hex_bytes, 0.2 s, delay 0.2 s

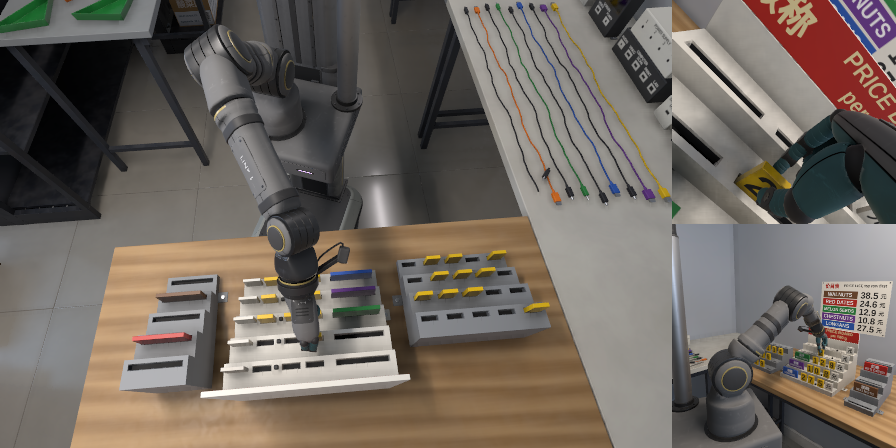R -51 663 116, 1 100 -9, 5 -9 -99, 7, tips 13 25 104, 13 54 105, 6 36 59. Base. Camera 1625, -1 89 46, 100 1 0

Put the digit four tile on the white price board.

97978C781800800800E738008008008008008008017FE814800800800
